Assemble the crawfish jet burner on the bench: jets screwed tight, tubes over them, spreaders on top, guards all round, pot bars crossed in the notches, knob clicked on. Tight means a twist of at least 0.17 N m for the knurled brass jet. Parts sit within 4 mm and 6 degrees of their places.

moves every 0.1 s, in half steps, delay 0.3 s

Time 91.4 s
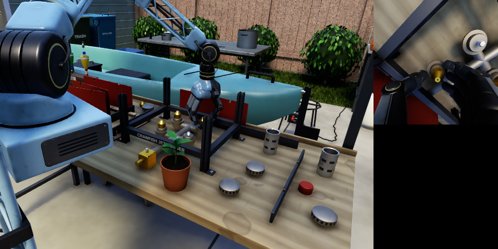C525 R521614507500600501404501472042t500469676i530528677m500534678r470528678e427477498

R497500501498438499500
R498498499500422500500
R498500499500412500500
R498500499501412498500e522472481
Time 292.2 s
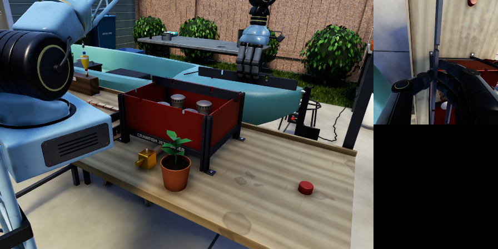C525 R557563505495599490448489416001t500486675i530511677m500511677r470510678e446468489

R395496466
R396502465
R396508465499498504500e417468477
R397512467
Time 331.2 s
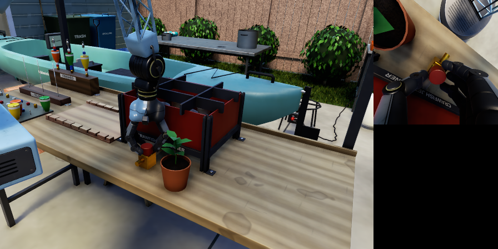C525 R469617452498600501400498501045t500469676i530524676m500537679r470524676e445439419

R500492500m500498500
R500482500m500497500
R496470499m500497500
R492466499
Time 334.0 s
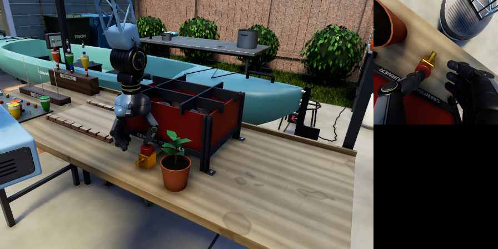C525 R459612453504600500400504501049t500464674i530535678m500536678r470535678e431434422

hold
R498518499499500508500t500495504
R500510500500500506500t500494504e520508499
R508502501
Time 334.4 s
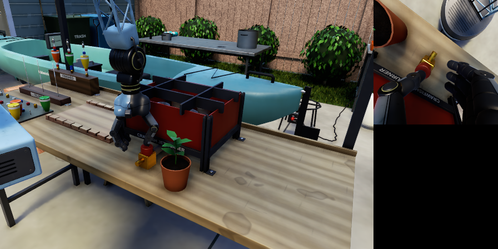C525 R459612453504600500400504501049t500464675i530535678m500536678r470535678e431434422

R522494500500500504500
R539494498500500506500t500494501
R544500497t500499499
R534510500500500506500t500503498
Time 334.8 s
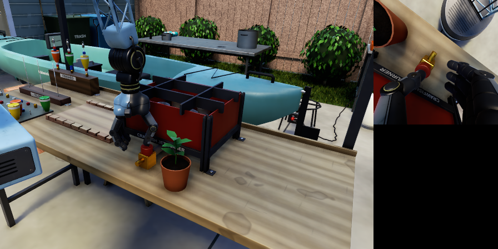C525 R459612453504600500400504501051t500462678i530535678m500536678r470535678e431433421

R519518501t500507498i500499500m500498500r500499500
R508522501t500508498i500496500m500495500r500496500
R500524500t500507499
R500518500t500506499i500496500m500495500r500496500
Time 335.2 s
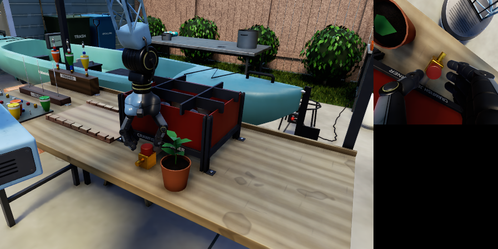C525 R467612452500600499400500501052t500460677i530535678m500536678r470535678e439436419

R500512500t500504500i500496500m500495500r500496500
Rt500501500i500500501m500499500r500500501
Rt500503499i500499500m500499500r500499500
Rt500506498m500497499r500499499
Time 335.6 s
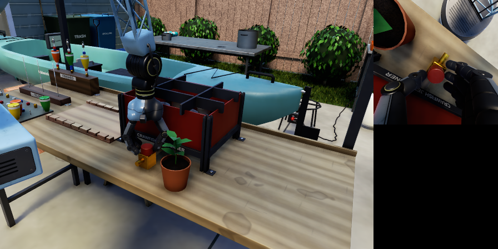C525 R468617452500600499400500501040t500468676i530531678m500531678r470531678e442438422

Rt500507498i500498499r500498499
Ri500497499m500495499r500497499
R498498499r500498500
R498496499t500506499
R498496499
hold
Rt500507498i500499500m500494499r500499500
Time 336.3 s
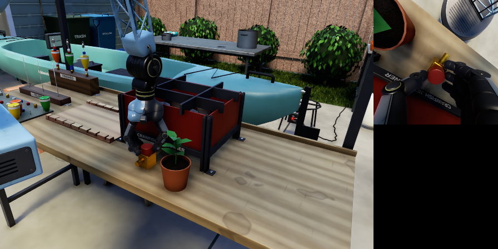C525 R468617452500600499400500501038t500470675i530527677m500531678r470527677e442438421

hold
Rt500508498
Rt500506499m500496499
Rt500502500m500499500
R498500499t500499500i500501500m500501500r500501500
hold
R500498500t500499500i500502500m500501500r500502500
R500490500i500502500m500502500r500502500
R499478497t500497499i500504500m500504500r500504500
R499460497t500494500i500506501m500505500r500506501
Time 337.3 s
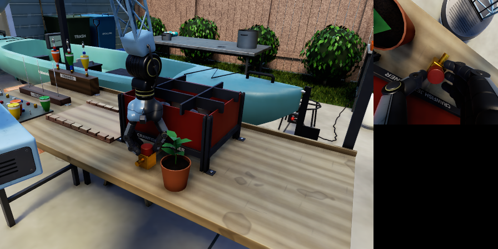C525 R468616452500600499400500501041t500467676i530528677m500532678r470527677e441438421

R497444497t500495500i500506501m500502500r500506501
R498424495
R496410494r500503500e446448441
R494400493i500502500e437446435
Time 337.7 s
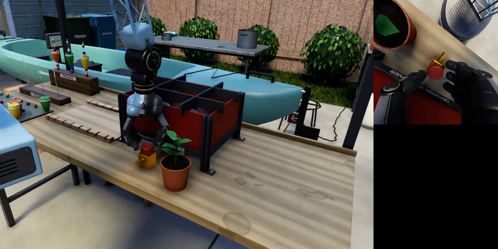C525 R467606452500600500400500501049t500463676i530533678m500536678r470533678e437433416

R488396491t500499500i500502500m500501500r500502500e435448428
R485396490t500495500i500505500m500505500r500505500e434452426
R481398488i500505500r500505500
R479400488
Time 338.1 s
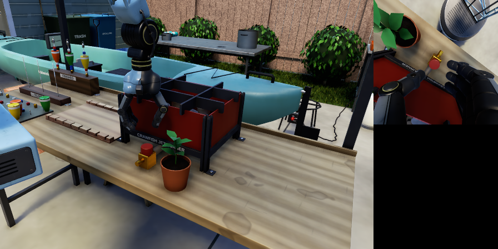C525 R465585450500600500400500501051t500462676i530536678m500536678r470536678e424421401

R476406489
R478422490
R484438492
R491458496
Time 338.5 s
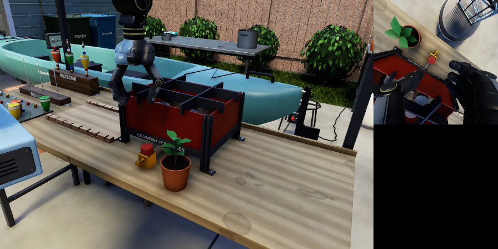C525 R461566448501600500400501501059t500458676i530540678m500540678r470540678e410413385

R494474498
R496488499
hold
hold
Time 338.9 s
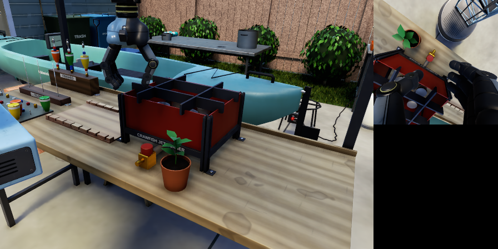C525 R458556447500600500400500501059t500458676i530540678m500540678r470540678e403410378

hold
hold
hold
hold
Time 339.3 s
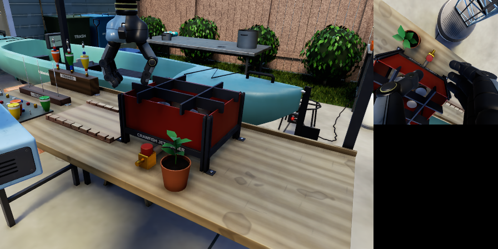C525 R458555447500600500400500501059t500458676i530540678m500540678r470540678e403410377

hold
hold
hold
hold
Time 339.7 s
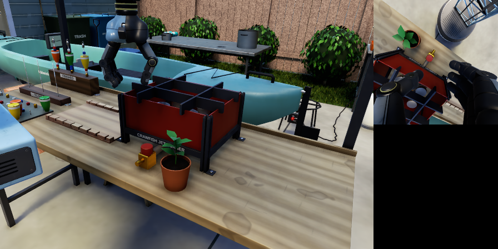C525 R458555447500600500400500501059t500458676i530540678m500540678r470540678e403410377

hold
hold
hold
hold
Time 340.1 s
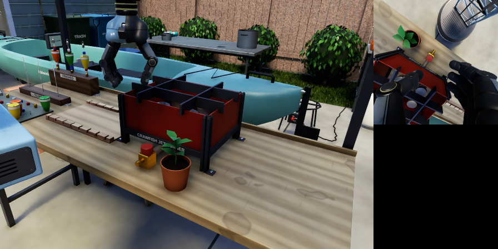C525 R458555447500600500400500501059t500458676i530540678m500540678r470540678e403410377

done
